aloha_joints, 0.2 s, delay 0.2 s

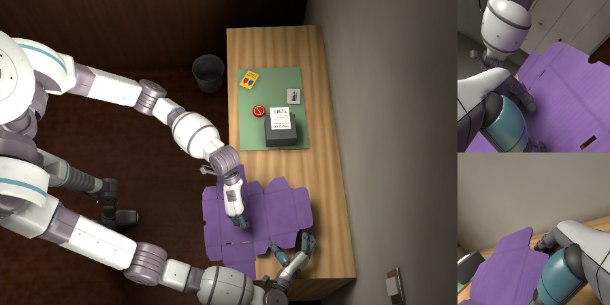R joints 62 15 6 35 86 -76 -29, 864 -228 830, -16 91 -39, 96 23 15, 119, tips 20 -13 152, 30 129 154, 6 131 155. L joints 56 16 -49 92 51 -62 -48, 701 -128 824, 35 -4 -94, -1 100 -5, 55, tips 19 -19 153, 29 -95 155, 6 -95 154. Torso joints 504. Base. Camera 687 -597 2393, -2 42 -91, 100 -2 -3
[0.982, 0.271, -0.861, 1.598, 0.882, -1.086, -0.832, 0.47, 0.019, -0.019, 0.153, 0.029, -0.095, 0.155, 0.006, -0.095, 0.154, 1.079, 0.267, 0.101, 0.617, 1.508, -1.333, -0.508, 1.00, 0.020, -0.013, 0.152, 0.030, 0.129, 0.154, 0.006, 0.131, 0.155, 0.504, 0.000, 0.000, 0.000]

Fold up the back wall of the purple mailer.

[0.929, 0.286, -0.868, 1.630, 0.772, -0.989, -0.827, 0.45, 0.025, -0.022, 0.154, 0.032, -0.096, 0.155, 0.006, -0.096, 0.154, 0.998, 0.256, 0.105, 0.786, 1.503, -1.321, -0.397, 1.00, 0.028, -0.015, 0.152, 0.030, 0.130, 0.154, 0.006, 0.131, 0.154, 0.503, 0.000, 0.000, 0.000]
